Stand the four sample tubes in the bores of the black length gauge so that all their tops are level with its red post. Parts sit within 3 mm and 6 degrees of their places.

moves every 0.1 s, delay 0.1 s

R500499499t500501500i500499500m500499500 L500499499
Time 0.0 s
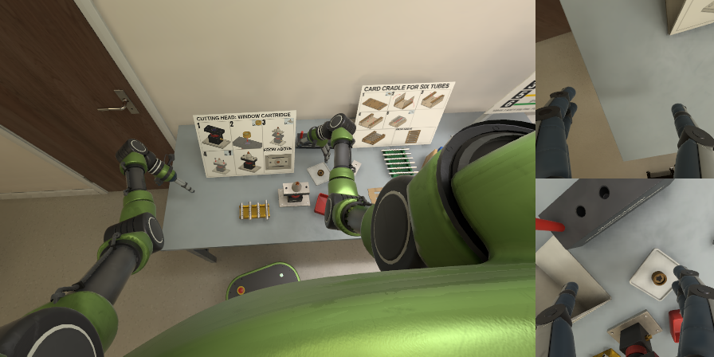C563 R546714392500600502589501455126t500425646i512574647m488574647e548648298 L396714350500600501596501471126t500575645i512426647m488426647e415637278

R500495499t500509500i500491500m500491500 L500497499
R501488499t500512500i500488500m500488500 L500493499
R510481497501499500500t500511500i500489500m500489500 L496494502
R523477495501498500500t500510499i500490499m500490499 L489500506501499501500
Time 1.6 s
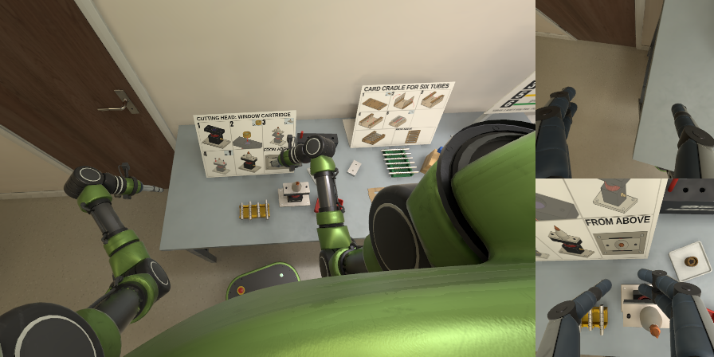C563 R509693363491593535598503517032t500475646i512524647m488524647e543655263 L369697336479594528597516518126t500575645i512426647m488426647e418650252

R432483464517482497500t500513496i500490497m500490497 L478465468514483502500
R432482464517482496500t500504499i500497499m500497499 L478465468514484501500
R433482464518483496500t500511497i500491498m500491498 L479465469514484501500
R433481464518484496500t500497502i500500502m500500502 L479464470514485500500
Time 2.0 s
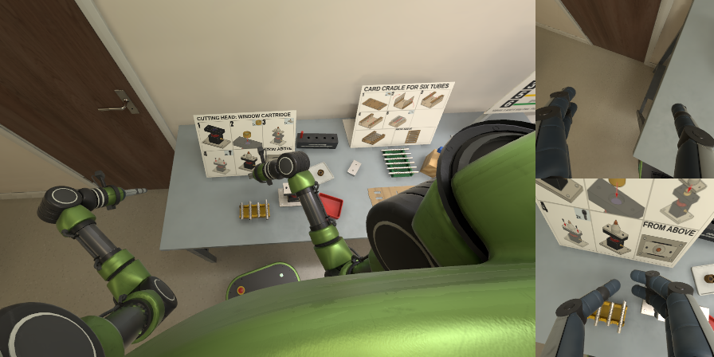C563 R486687352486585551593493537014t500485644i512516645m488516645e547655254 L361685326471588538591513539126t500575645i512426647m488426647e423653242

R434480463518486496500t500504499i500497500m500497500 L480463471514484500500
R434478463518487496500t500495502i500503501m500503501 L480463471514485499500
R435477462517489497500 L480463471513486499500
R435476462515490497500i500502501m500502501 L480463472511488499500
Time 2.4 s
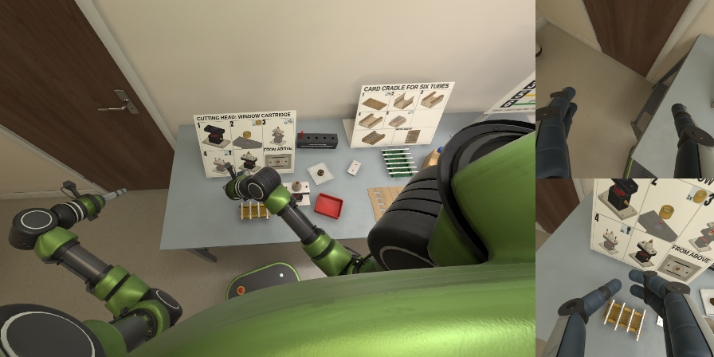C563 R464680340482574565585479549012t500486644i512515646m488515646e551655255 L354673316464581546583505556126t500575645i512426647m488426647e427654236

R438477463511493498500 L483466475508492499500
R443478466507496499500 L485470478504495499500
R454482472t500499500 L488476483502498500500
R467487479 L491482487
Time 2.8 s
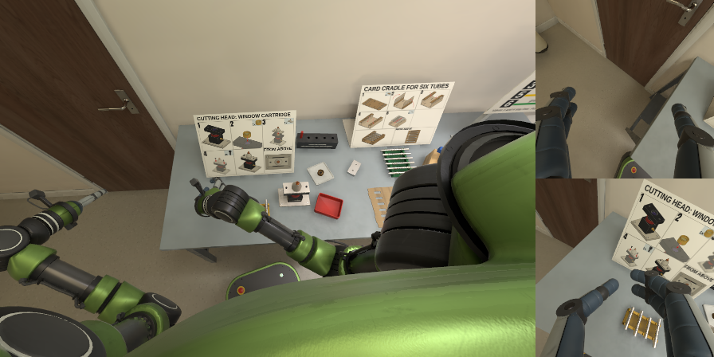C563 R441672328479565573580470551016t500483645i512516647m488516647e543655264 L347661308461577550577498564126t500575645i512426647m488426647e426654234

R481493487 L495489492
hold
hold
hold
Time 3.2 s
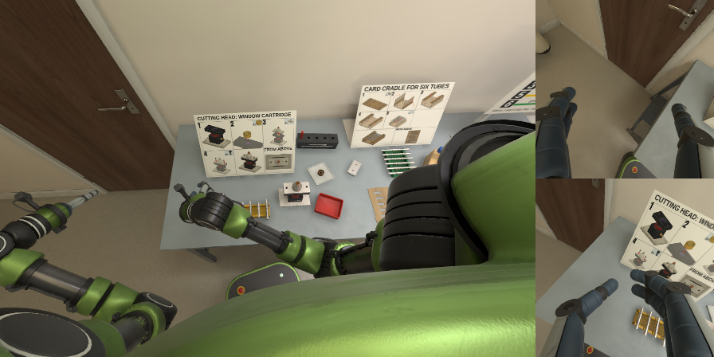C563 R436670324478565573580470551017t500483645i512516647m488516647e540655265 L346659306461577550577498564126t500575645i512426647m488426647e425654234

hold
hold
hold
hold
R502499499 L502498498
